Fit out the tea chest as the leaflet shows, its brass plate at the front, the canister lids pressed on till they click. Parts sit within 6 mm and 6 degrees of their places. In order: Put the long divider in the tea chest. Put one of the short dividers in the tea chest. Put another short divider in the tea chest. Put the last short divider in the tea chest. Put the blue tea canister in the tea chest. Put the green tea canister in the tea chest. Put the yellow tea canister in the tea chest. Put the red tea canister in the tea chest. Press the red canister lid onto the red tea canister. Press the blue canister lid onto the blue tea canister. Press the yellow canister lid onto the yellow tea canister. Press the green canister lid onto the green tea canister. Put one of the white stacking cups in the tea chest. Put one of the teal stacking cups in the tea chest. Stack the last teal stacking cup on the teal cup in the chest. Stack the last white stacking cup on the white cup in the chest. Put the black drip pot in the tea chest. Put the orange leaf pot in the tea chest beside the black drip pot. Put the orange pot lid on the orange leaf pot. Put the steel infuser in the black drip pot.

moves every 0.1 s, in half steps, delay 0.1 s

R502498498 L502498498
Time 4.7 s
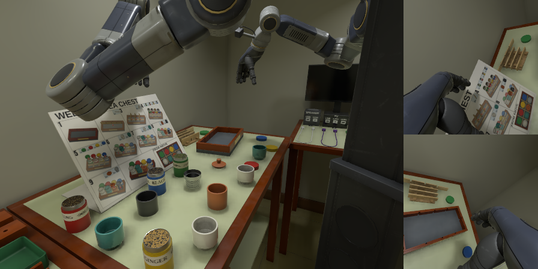C517 R545515477500600500466500594096t515488623i521606624m504606625r487607622l472604602e628492457 L451512438500600500533500406096t515512623i521394624m504394625r487393622l472396602e442509355

hold
Li501500500r500511501l500502501
Li502500500m501500500r500542494l502524507
Li502500500m502500500r502563467l506554496
Lr503549448l507560468
R502500498 Ll505537455
Ll501510466
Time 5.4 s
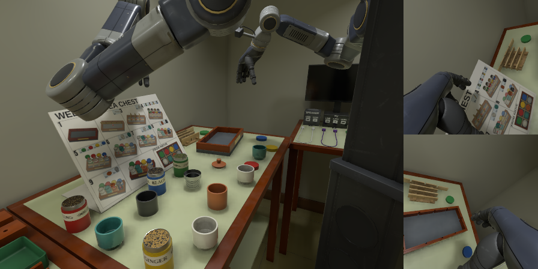C517 R545515477500600500466500594096t515488623i521606624m504606625r487607622l472604602e628492457 L451511438500600500533500406096t515512623i523394624m506394625r490460579l478459585e442509355

hold
Lr500500498l500498495
Lr500499496l501499497
Ri501500500r500489501l500498501
Ri502500500m501500500r500458494l502476507 Lr500500498l500500499
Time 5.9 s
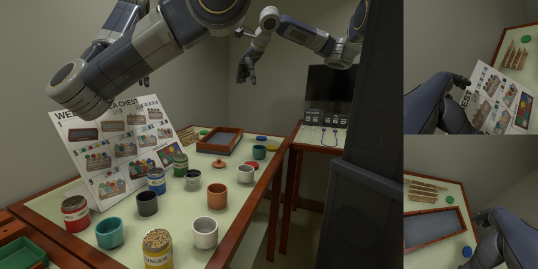C517 R545515477500600500466500594096t515488623i521606624m504606625r487604622l472604603e628492457 L451511438500600500533500406096t515512623i523394624m506394625r490460567l479461560e442509355

Ri502500500m502500500r502437467l506446496 Lr500500499
Rm502500500r503451448l507440468
Rr502479458l505463455
Rl501490466
hold
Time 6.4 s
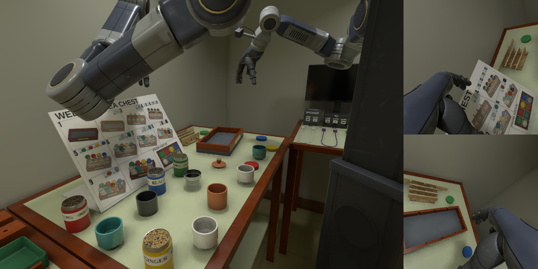C517 R545515477500600500466500594096t515488623i523606624m506606625r490540572l479537569e628492457 L451511438500600500533500406096t515512623i523394624m506394625r490460566l479461560e442509355

Rr500500498l500502495
Rr500500498l500501497 Le509514513
Rr500500498l501500498 Le523534531
Rr500500498 Le534546542
Rr500500498 Le537544544
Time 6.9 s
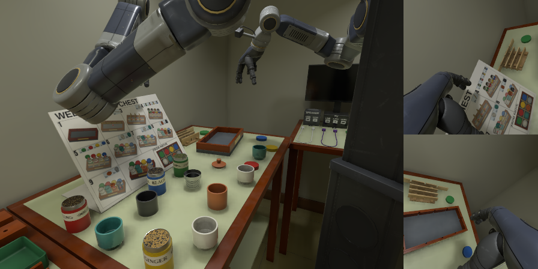C517 R545515477500600500466500594096t515488623i523606624m506606625r490539568l479539560e628492457 L451511438500600500533500406096t515512623i523394624m506394625r490460566l479461560e446516360

Le537540544
Rr500501499 Le537534544
Le530524536
hold
hold
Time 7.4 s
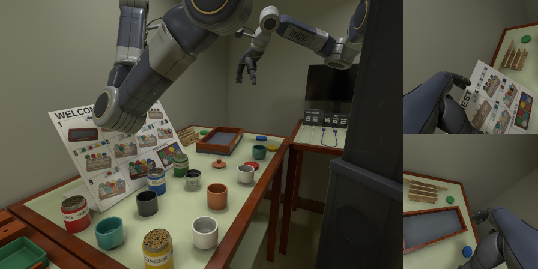C517 R545515477500600500466500594096t515488623i523606624m506606625r490540567l479539560e628492457 L451512438500600500533500406096t515512623i523394624m506394625r490460566l479461560e455523369

hold
B501497503
B503490512
B506480525
B510471537
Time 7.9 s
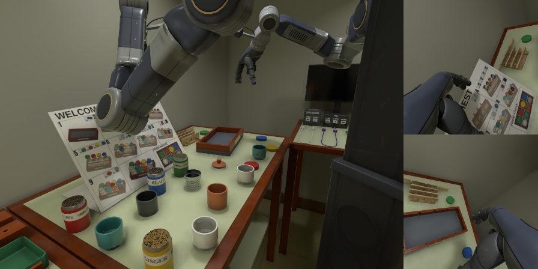C517 R543515478500600500463500593096t515488623i523606624m506606625r490540567l479539560e627492462 L450512435500600500537500407096t515512623i523394624m506394625r490460566l479461560e457523367

B514462548
B516454557
B518448565
B521444570
B523442574
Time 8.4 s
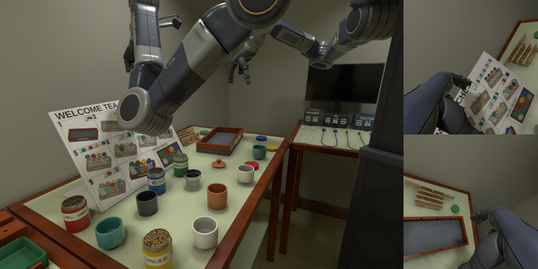C517 R537515488500600500445500584096t515488623i523606624m506606625r490540567l479539560e621492491 L455511428500600500554500416096t515512623i523394624m506394625r490460566l479461560e476523362

B523441577
B523441577
B522442574
B520445569
B518450562
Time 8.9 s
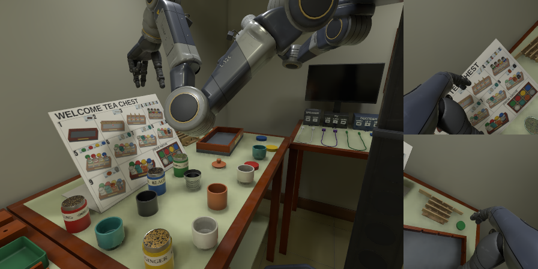C517 R524516499500600500424500565096t515488623i523606624m506606625r490540567l479539560e603492526 L461511419500600500576500435096t515512623i523394624m506394625r490460566l479461560e501523361

B515457554
B512465544
B509474533
B506483522
hold
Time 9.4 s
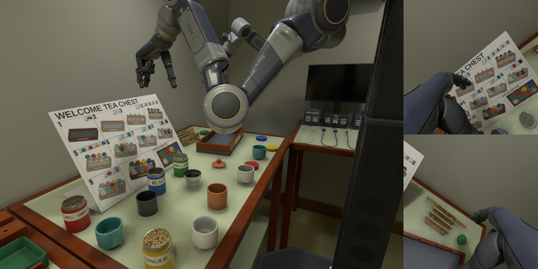C517 R515516504500600500414500551096t515488623i523606624m506606625r490540567l479539560e590492542 L467511414500600500586500449096t515512623i523394624m506394625r490460566l479461560e514523363

hold
hold
hold
hold
hold
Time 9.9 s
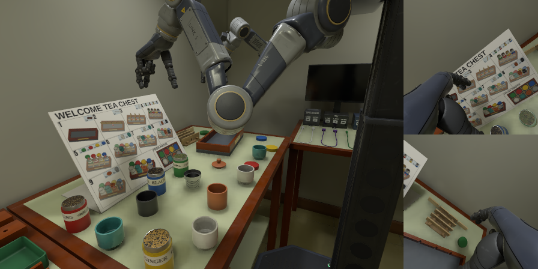C517 R514515503500600500414500550096t515488623i523606624m506606625r490540567l479539560e590492542 L467511413500600500586500449096t515512623i523394624m506394625r490460566l479461560e514523363

hold
hold
hold
R496504502t500503501i500494501m500497500
R487512507t500511501i500485501m500488500
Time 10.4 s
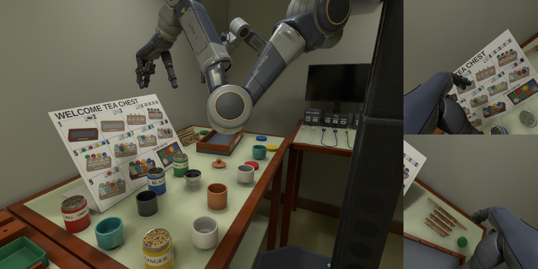C517 R514515504500600500414500550096t515488623i523605624m506606625r490540567l479539560e590492542 L467511413500600500586500449096t515512623i523394624m506394625r490460566l479461560e514523363

R472528515500502500500t500512501i500486501m500488500
R457542523500504500500t500512500i501489500m500488500
R442558530500504500500t500511500i501489500m500488500
R432566535500504502500t500513500i500489500m500488500e482518484
R428570536500504502500t500513500i500489500m500488500e476516481
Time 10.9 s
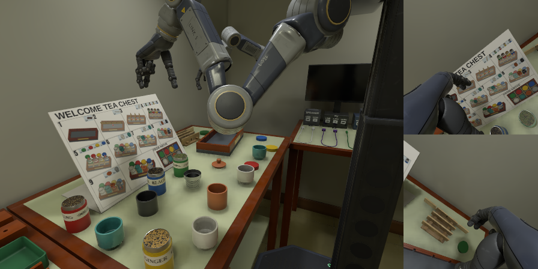C517 R502527510501600500415501552064t515506624i524584626m506587625r490540567l479539560e587497539 L467511413500600500586500449096t515512623i523394624m506394625r490460566l479461560e514523363

R425570538502506502500t500511500i500488500m500488500e468516476
R425572538t500510500i500487500m500488500e463518472
R425572538500504502500t500509500i500489500m500488500e461516468
R427572538500506502500t500510500m500493500e456516461
R432574535502506502500t500509500m500495500e452512457
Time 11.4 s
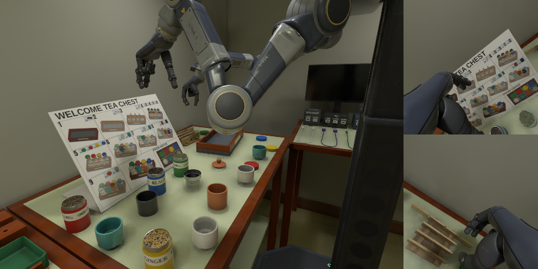C517 R481547520501600499417501556028t515523625i524565626m506568626r490540567l479539560e577501531 L467511413500600500586500449096t515512623i523394624m506394625r490460566l479461560e514523363

R442584530502504504500t500504500m500496500e455516455
R453590523t500502499i500498499m500498499e461518453
R472584515500502502500t501510497i499494498m500494498r500500498l500501498
R487570509t500501500i499500500m500499500r500500499l500501500
R496548504i500502501m500501501
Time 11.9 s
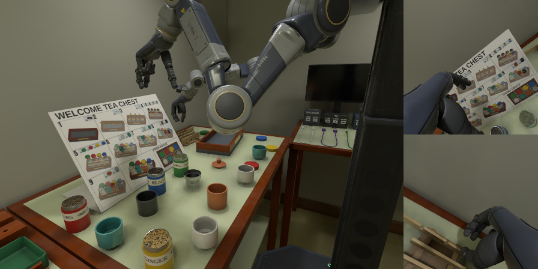C517 R468569527501600500419501558011t516534623i523560624m506561624r490540566l479539559e567505519 L467512413500600500586500449096t515512623i523394624m506394625r490460566l479461560e514523363

R500526500r500500501l500500501
R502510498
hold
R504498500
hold
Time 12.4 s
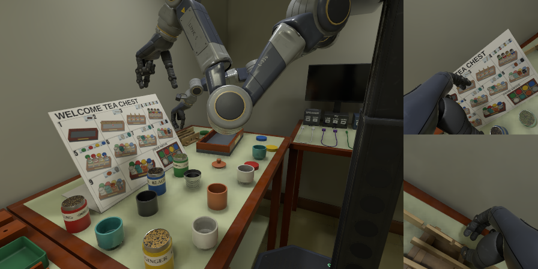C517 R468575527500600500419500558018t515530624i524563626m506563625r490540566l479539560e567507518 L467512413500600500586500449096t515512623i523394624m506394625r490460566l479461560e514523363

R504500500
R504506498
R504514498t500501500i500499500m500499500
R504526498502500502500
R502532496t500504500i500495500m500496500
R504530496t500505500i500494500m500495500
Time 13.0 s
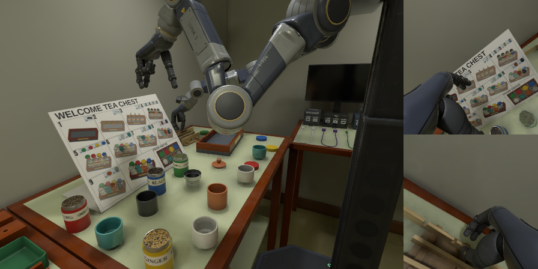C517 R468580527500600500419499559016t515531624i524562626m506562625r490540566l479540560e566509516 L467512413500600500586500449096t515512623i523394624m506394625r490460566l479461560e514523363

R502520498i500494500m500495500
Rt500504500i500494500m500495500
R504500500t500504500i500494500m500495500
Rt500504500i500495499m500495500
Rt500503499m500498499
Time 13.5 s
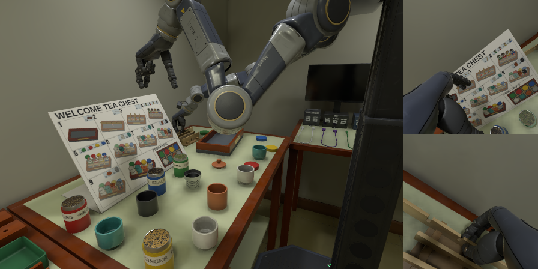C517 R468583526499600501419499558003t515536625i524554627m506555626r490540566l479540560e566510514 L467512413500600500586500449096t515512623i523394624m506394625r490460566l479461560e514523363

Rt501511496i498494497m500496497r500500498l500500498
Rt502518493i497491496m500494496r500500497
Rt502520492i497490496m499493496r500500497l501500497
Ri498489496m499492496r500500497
Rt502518493r500500497l501501498
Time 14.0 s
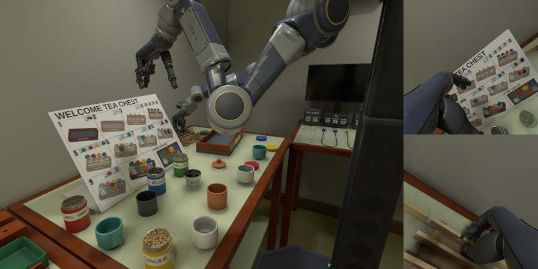C517 R468584526500600501419499559001t515538624i524553626m506554625r490540563l479540557e566510514 L467512413500600500586500449096t515512623i523394624m506394625r490460566l479461560e514523363

Ri497489496r500500497l501500498
Rr500500497l500500498
hold
Rr500501497l500500498
hold
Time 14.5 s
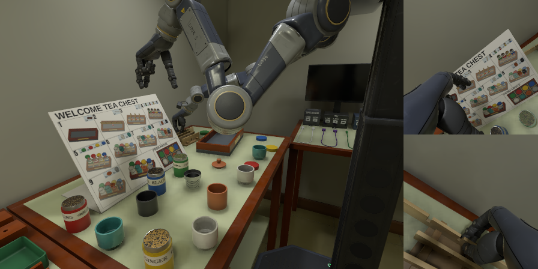C517 R468583526499600501419499559001t515538624i524553626m506554625r490540559l479540554e566510514 L467512413500600500586500449096t515512623i523394624m506394625r490460566l479461560e514523363

Rl500501498
R506496499
Rr499501499l500501499
hold
hold
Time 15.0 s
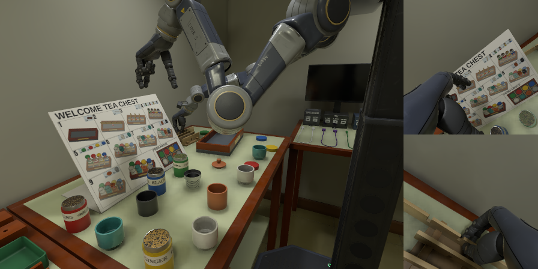C517 R468583526499600501419499558001t515538624i524553626m506554625r490541557l478541552e566510515 L467512413500600500586500449096t515512623i523394624m506394625r490460566l479461560e514523363

R504490500r500502499l500501499
R506480501
R512460501
R522444502e520484536
R548438505500496500500e544490555
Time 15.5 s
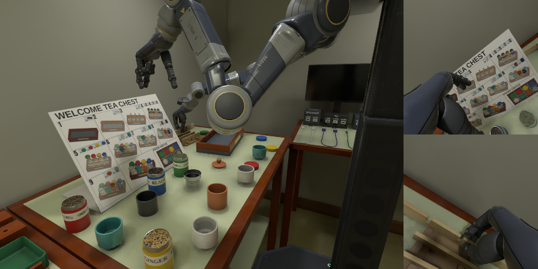C517 R470576526499600501419499559001t515538624i524553626m506554625r490543556l478542551e570508520 L467512413500600500586500449096t515512623i523394624m506394625r490460566l479461560e514523363

R574446508500492500500e571502564
R596470509502490500500e588516558
R604488505502488500500e597524547
R605498494502488498500e599528533
R605500479502488498500e594526520
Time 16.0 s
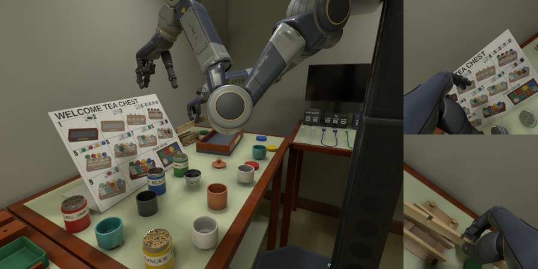C517 R497568527498600503413497550001t515538624i524553626m506554625r490543556l478542551e594513534 L467511413500600500586500449096t515512623i523394624m506394625r490460566l479461560e514523363

R599502461502488498500e585524511
R591502446500488500500e574524502
R582502435500488498500e561522495
R574500430502490498500e547520491
R562502434502492498500e535516490
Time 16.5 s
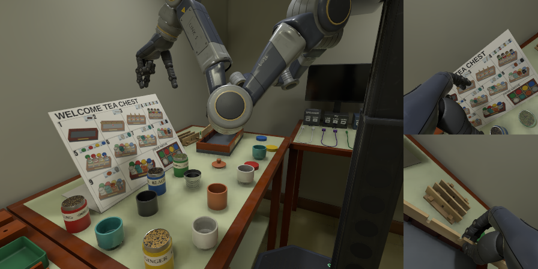C517 R519568511498600505409496541001t515538624i524553626m506554625r490543556l478542551e614519534 L467511413500600500586500449096t515512623i523394624m506394625r490460566l479461560e514523363

R548502447500492500500e525512491
R530504467
R514508485500498498500
R505506494
hold
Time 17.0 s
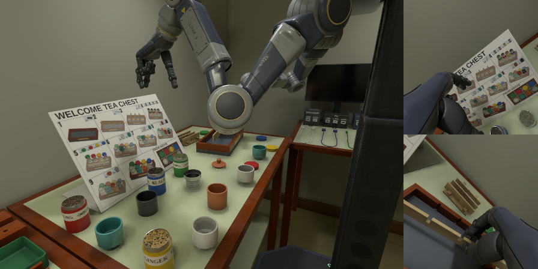C517 R524569505498600505408496538001t515538624i524553626m506554625r490543556l478542551e618521533 L467511413500600500586500449096t515512623i523394624m506394625r490460566l479461560e514523363

hold
hold
R504502498500500502500
R504506498498500504500
R502508498497500506500
R502510498498502504500
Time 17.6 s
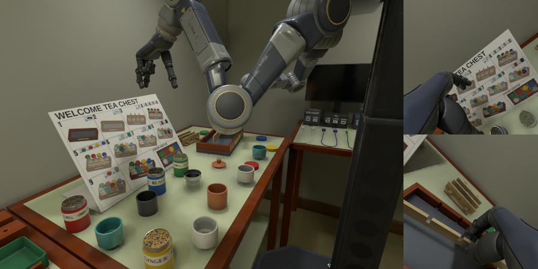C517 R524570505496600504408495538001t515538624i524553626m506554625r490543556l478542551e620522532 L467511413500600500586500449096t515512623i523394624m506394625r490460566l479461560e514523363

R502510498i497488495m500493497
R502508500500500502500
R502506500
R502506498
R502504498
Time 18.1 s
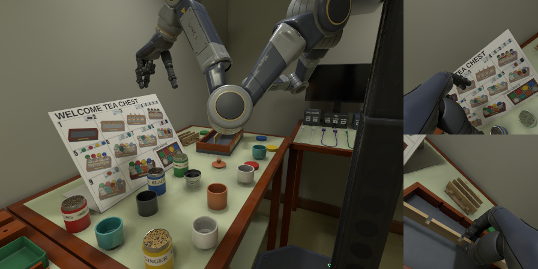C517 R524573505495600504408494539001t515538624i523553626m507554625r490543556l478542551e621523531 L467511413500600500586500449096t515512623i523394624m506394625r490460566l479461560e514523363

hold
hold
hold
R502492498504504500500
R502488498508508501500
R500494498506506501500
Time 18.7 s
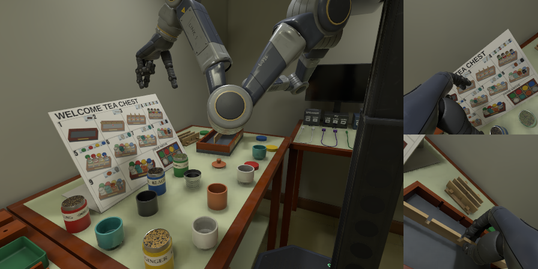C517 R524572505494600506409493540001t515538624i523553626m507554625r490543556l478542551e620524530 L467511413500600500586500449096t515512623i523394624m506394625r490460566l479461560e514523363

R502502500
R502506500
R502506500
R502504498
hold
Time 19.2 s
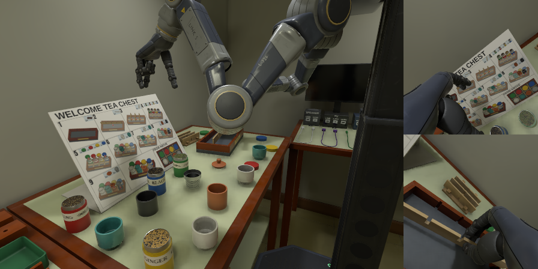C517 R524573505494600508410492542001t515538624i523553626m507554625r490543556l478542551e620525529 L467511413500600500586500449096t515512623i523394624m506394625r490460566l479461560e514523363

hold
hold
R502500500498502502500
R502502500496502502500
R502506500494500503500
R502508500494500503500i498489496m499492496
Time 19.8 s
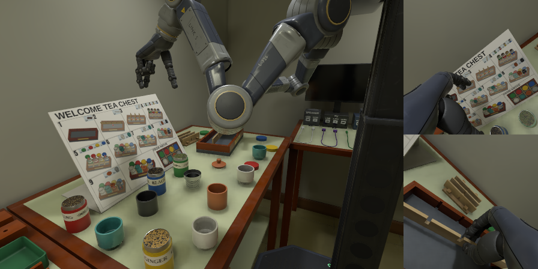C517 R524574505494600506410492543001t515538624i523553626m507554625r490543556l478542551e622526529 L467511413500600500586500449096t515512623i523394624m506394625r490460566l479461560e514523363

R504506500
hold
hold
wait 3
R500500500
hold
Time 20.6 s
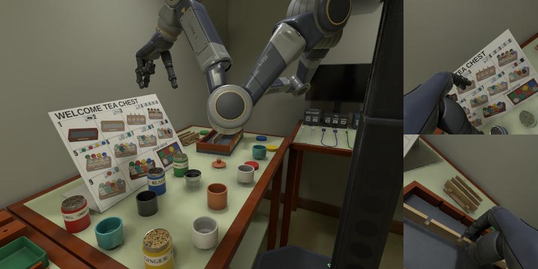C517 R524575505493600503410492543001t515538624i524553626m507554625r490543556l478542551e622526529 L467511413500600500586500449096t515512623i523394624m506394625r490460566l479461560e514523363

hold
hold
R502502500
R502506500
R502510500500500502500
R504510500
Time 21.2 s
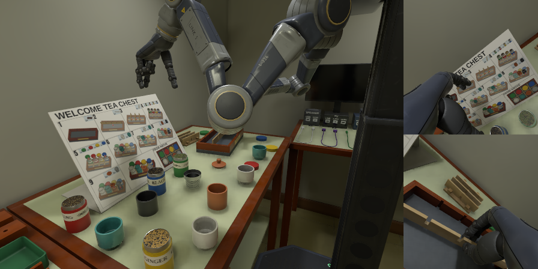C517 R524577505492600503410492543001t515538624i524553626m507554625r490543556l478542551e623526528 L467511413500600500586500449096t515512623i523394624m506394625r490460566l479461560e514523363

R504510500t504518494
R502510498498500502500
R502510498
R502510498e498498502
R502510500
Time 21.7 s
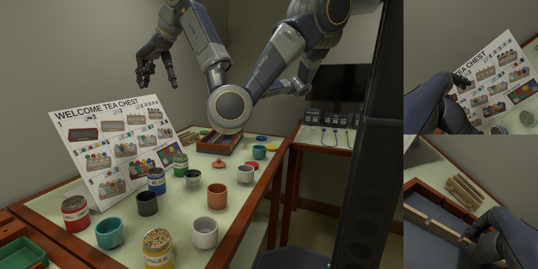C517 R524579505491600502410491543001t515538624i524553626m507554625r490543556l478542551e624527527 L467511413500600500586500449096t515512623i523394624m506394625r490460566l479461560e514523363

R502510498
R502508498
R502502500500500502500
R502502500
hold
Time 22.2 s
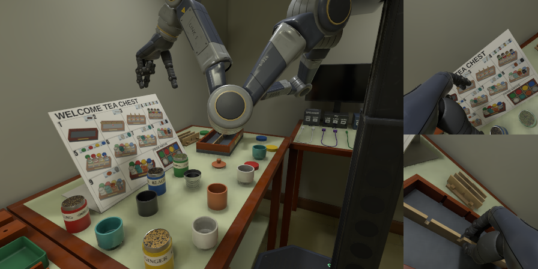C517 R524581505490600502410490543001t515538624i524553626m507554625r490543556l478542551e624527527 L467511413500600500586500449096t515512623i523394624m506394625r490460566l479461560e514523363

Rt503517493i498490496
Rt501508497i499495498m499496498
R502500500t500499500i499500500m500501500
Rt500499500i499502500m500502500
R502498500t500498500i500503500m500503500
Rt500497500i500504500m500504500
Rt500493500i500510500m500507500r500498502l500499502
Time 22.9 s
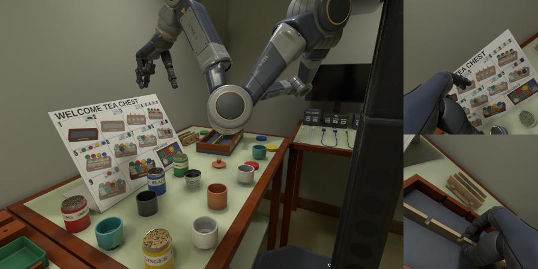C517 R524581505491600502410491543007t515535624i524556626m506558625r490543556l478542551e624527527 L467512413500600500586500449096t515512623i523394624m506394625r490460566l479461560e514523363

R502494500t500496500i500507499m500505500r500499504l500499503
R502486500t500501500i500502499m500501500r500497504l501498505
R492470501t500499500i500501500m500501500r500499505l501499503
R477456504500502498500t500499500i500501500r500500504l501498503
R451460509500504496500r500500504l501499503e438490511
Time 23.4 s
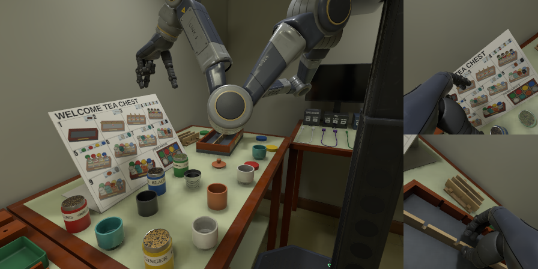C517 R522575505491600502411491544017t515531624i524563626m507563625r490541562l478540556e621526528 L467511413500600500586500449096t515512623i523394624m506394625r490460566l479461560e514523363

R420476513498508496500r500500502e409488506
R402490515498510496500r500500502l500500502e394484498
R398494515498510496500r500500502e392476494
R398496517498510498500l500500501e395470486
R396498517498510498500e396466478
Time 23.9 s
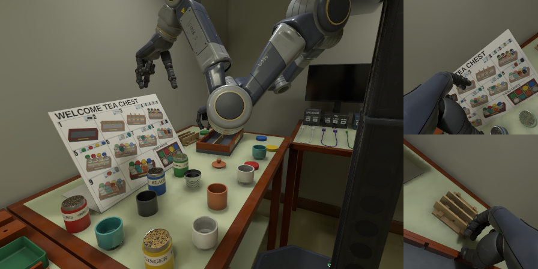C517 R496572510496600501414496551018t515530624i524563625m507563625r490540566l478539559e594520528 L467512413500600500586500449096t515512623i523394624m506394625r490460566l479461560e514523363

R398498517500510498500e397462470
R398498517500510498500e400458461
R410500516500508498500
R428504514500506498500
R455510511500506500500
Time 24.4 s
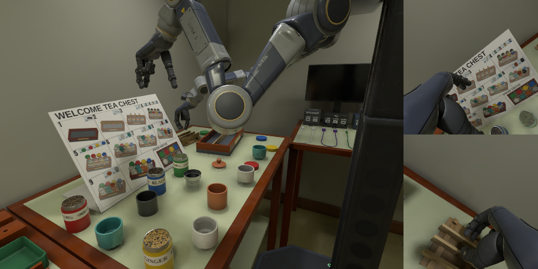C517 R471573513501600500418500558018t515530624i524563625m507563625r490540566l478539559e569510517 L467512413500600500586500449096t515512623i523394624m506394625r490460566l479461560e514523363

R481512508
R497510506
hold
hold
R504500502
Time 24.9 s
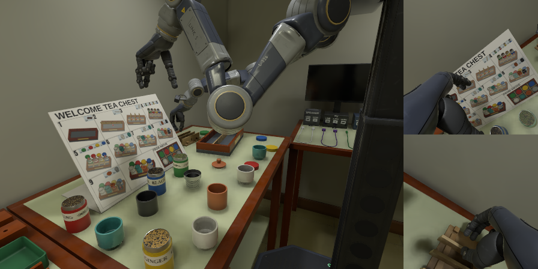C517 R468575514500600500419500559018t515530624i524563625m507563625r490540566l478539559e566510514 L467511413500600500586500449096t515512623i523394624m506394625r490460566l479461560e514523363

hold
hold
R504506498
R504516496t500502500i500499500m500499500
R504528496500498500500t500501500
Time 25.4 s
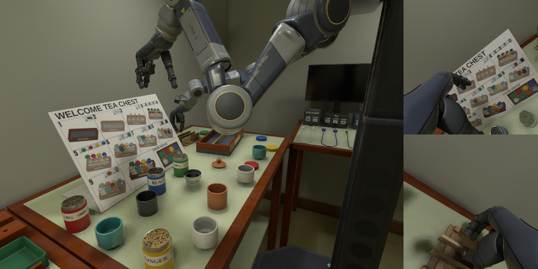C517 R468577514500600500419500559017t515531624i524563625m507563625r490540566l478539559e566510514 L467512413500600500586500449096t515512623i523394624m506394625r490460566l479461560e514523363

R504534498t500504500i500496500m500496500
R504530498t500505500i500495500m500495500
R504518500t500505500i500495500m500495500
R504508500t500505500i500495500m500495500
Rt500505500i500495500m500495500
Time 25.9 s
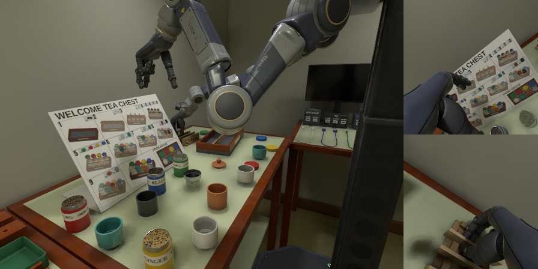C517 R468583513500600500419500558005t515537625i524557626m507557626r490540566l478539559e566513511 L467512413500600500586500449096t515512623i523394624m506394625r490460566l479461560e514523363

Rt500503500i500494500m500494500
Rt500504499i499498499m500498499
Rt501512496i499496498m499496497r500500498l500500499
Rt502519492i498494496m499493495r500500497l501500497
Rt502520492i498491496m499491495r500500497
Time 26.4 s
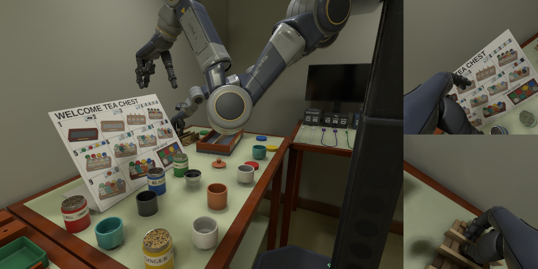C517 R468583513500600500419500558001t515539624i524555625m506555625r490540564l479539558e566513511 L467512413500600500586500449096t515512623i523394624m506394625r490460566l479461560e514523363

Rr500500497l501501497
Rt502518493r500500497
Rr500500497l500500498
Rr500500497l500500498
hold
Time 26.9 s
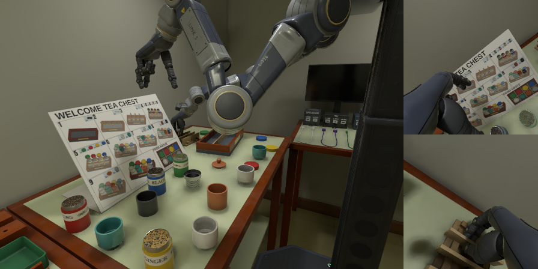C517 R468583513500600500419500558001t515539624i524555625m506555625r490540559l479540554e566513511 L467512413500600500586500449096t515512623i523394624m506394625r490460566l479461560e514523363

Rr500501497l500501498
R504490500
R506478501
R512458499r500501499l500501499
R520444500e513486532
R526448499500492500500
